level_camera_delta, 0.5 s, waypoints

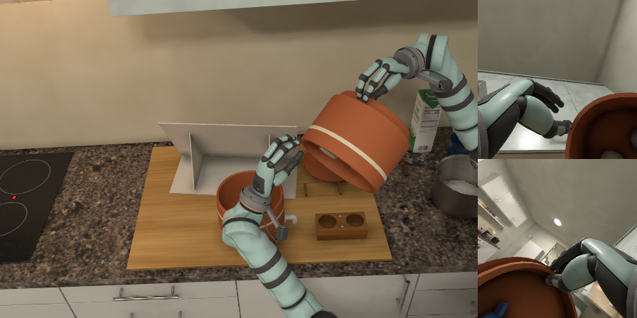R 209 536 769, -67 57 -47, -50 -82 -29, 3, tips 12 28 104, 18 42 104, 4 46 102. L 71 605 708, 79 -31 53, 27 95 14, 25, tips 13 -21 104, 18 -59 106, 3 -58 105. Base. Camera 1127, -5 66 75, 100 7 0

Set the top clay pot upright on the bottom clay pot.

R498492494500483500497t507539477i498478486m500496498 L522503465510506497501t500500500m500499500 B500500500
